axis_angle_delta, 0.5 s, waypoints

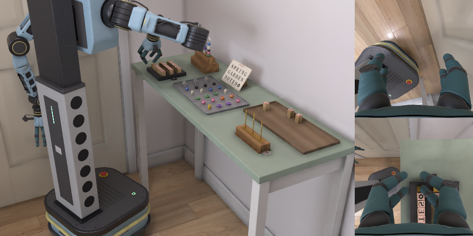R 355 -39 883, 17 44 -88, 94 -34 0, 23, tips 19 -20 131, 19 20 131, -19 22 133, -19 -20 131. L -46 348 465, 0 0 -100, 70 71 0, 112, tips 19 66 131, 19 -66 131, -19 -66 131, -19 66 131. Base. Camera -991 -1531 1626, 63 62 -47, 69 -72 -1

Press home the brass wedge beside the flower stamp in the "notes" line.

right position: 1.5 -0.5 -1.4; rotation: 0.42 0.72 -0.56 0.1; gripper: 1.6; thumb: 0.0 0.4 -0.1; index: 0.0 -0.6 -0.1; middle: 0.0 -0.9 -0.3; ring: 0.0 0.5 -0.1
left position: 0.0 0.0 0.0; rotation: -0.98 -0.17 0.05 0.3
base: 0.0 0.0 0.0
